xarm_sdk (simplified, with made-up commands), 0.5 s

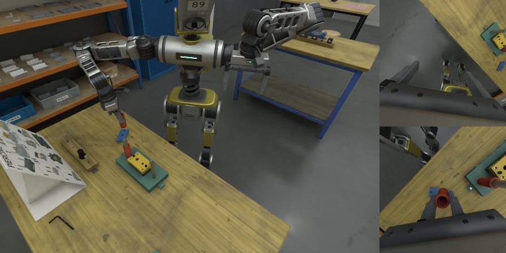R 317 -281 137, -11 19 -98, 87 49 0, 30. L 354 237 390, 0 0 -100, 0 -100 0, 110. Base. Camera 1007 169 776, -73 -13 -67, -19 98 1
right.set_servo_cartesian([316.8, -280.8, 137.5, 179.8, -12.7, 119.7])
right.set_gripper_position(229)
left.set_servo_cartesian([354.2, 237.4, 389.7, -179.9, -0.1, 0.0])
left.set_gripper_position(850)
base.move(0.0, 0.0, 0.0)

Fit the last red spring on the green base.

right.set_servo_cartesian([398.8, -196.6, 175.5, 179.6, -12.7, 119.7])
right.set_gripper_position(3)
left.set_servo_cartesian([354.1, 237.6, 389.6, -180.0, -0.1, 0.0])
base.move(0.0, 0.1, 0.0)
